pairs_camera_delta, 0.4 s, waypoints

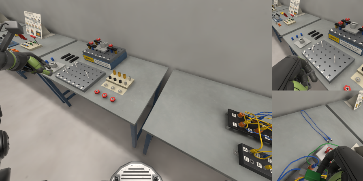R 725 82 450, -8 60 80, 98 20 -5, 4, tips 17 33 107, 18 59 109, 7 45 62, -10 43 56, -22 42 50. L -364 -84 451, 36 37 86, 65 57 -51, 11, tips 17 -29 106, 17 -66 107, 7 -44 74, -10 -40 66, -21 -39 59. Base. Head 0 48. Camera 618, 0 -67 -74

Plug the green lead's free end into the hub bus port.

R: position x=-1 y=+19 z=-42 rotation rx=-10.2 ry=-2.8 rz=-11.3 grip=-4 thumb thumb_x=+1 thumb_y=+7 thumb_z=-3 index index_x=+2 index_y=-8 index_z=-5 middle middle_x=+0 middle_y=+0 middle_z=+0 ring ring_x=+0 ring_y=+0 ring_z=+0 little little_x=+1 little_y=-1 little_z=+1 | L: position x=+0 y=+0 z=+0 grip=+1 thumb thumb_x=-1 thumb_y=+0 thumb_z=+0 middle middle_x=+0 middle_y=+0 middle_z=+0 ring ring_x=+0 ring_y=+0 ring_z=-1 little little_x=-1 little_y=+0 little_z=+0 | base forward=+0 left=+0 turn_left=+0.0 | head pan=-0.1 tilt=-0.1
